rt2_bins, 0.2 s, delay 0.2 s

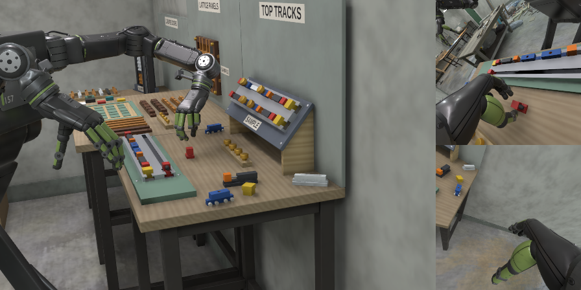R 501 -319 205, 0 1 -100, 96 29 0, 96, tips 15 -12 123, 21 106 124, 4 106 125, -13 107 122, -28 104 102. L 409 349 71, 0 -3 -100, 21 98 -3, 32, tips 15 -23 124, 23 -70 125, 6 -70 125, -10 -40 66, -22 -40 59. Base. Camera 1094 -1170 516, -35 89 -28, 94 35 -6

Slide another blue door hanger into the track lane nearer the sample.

0 128 128 128 128 128 128 0 128 128 128 128 128 128 128 128 128 128 128 128 128 128 128 125 163 128 127 128 157 170 128 128 128 128 128 128 128 128 128 128 128 128 128 128 128 128 128 128
